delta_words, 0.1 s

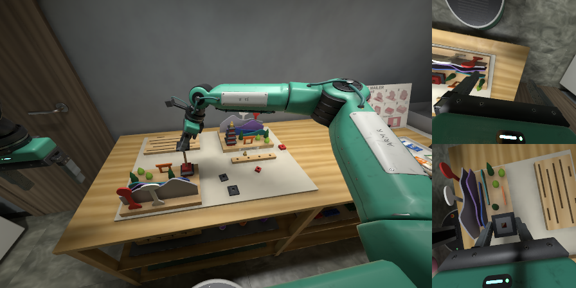R -132 365 449, -42 90 -6, -14 0 99, 51. L -419 311 228, 0 100 0, -99 0 -16, 110. Base. Head -9 39. Camera 567, 0 63 77, 100 0 0

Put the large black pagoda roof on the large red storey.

R right 3 down 11 near 9 ccw 1 close 12 L away 1 tipaway 0
